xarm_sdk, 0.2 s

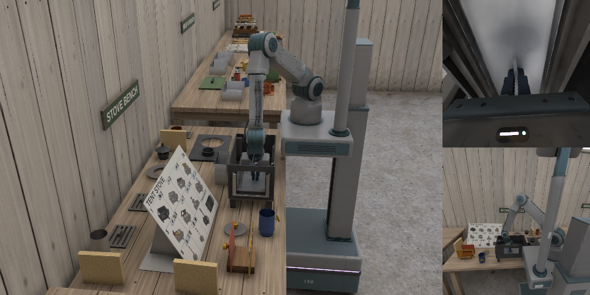R 275 321 735, 0 -26 -96, 100 0 0, 6. Base. Camera 206 1890 1625, 12 -89 -43, -99 -13 -2
arm.set_servo_cartesian([275.1, 321.1, 734.6, 179.7, 15.3, 89.7])
arm.set_gripper_position(44)
base.move(0.0, 0.0, 0.0)

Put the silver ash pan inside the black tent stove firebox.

arm.set_servo_cartesian([275.3, 321.3, 735.4, 179.5, 15.4, 89.6])
arm.set_gripper_position(0)
